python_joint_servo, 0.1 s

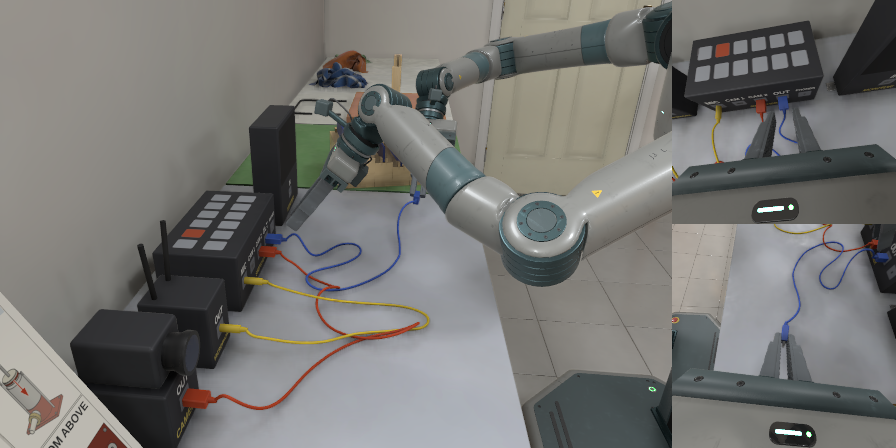R joints 69 48 -80 110 -90 53 -27, 585 -99 55, 10 61 -79, 99 -13 2, 11. L joints 60 23 -53 90 -148 87 48, 810 144 92, 60 0 -80, 1 -100 0, 31. Torso joints 665. Base. Camera 617 1048 533, 12 -89 -44, -99 -13 0
right.servo_j([1.208, 0.833, -1.404, 1.914, -1.571, 0.932, -0.475])
right.gripper.move(0.011)
left.servo_j([1.050, 0.395, -0.933, 1.563, -2.591, 1.513, 0.839])
left.gripper.move(0.031)
torso.move(0.665)
base.move(0.000, 0.000, 0.000)

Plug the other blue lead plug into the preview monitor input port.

right.servo_j([1.227, 0.843, -1.375, 1.946, -1.546, 0.925, -0.590])
right.gripper.move(0.000)
left.servo_j([1.046, 0.410, -0.920, 1.598, -2.554, 1.520, 0.826])
left.gripper.move(0.034)
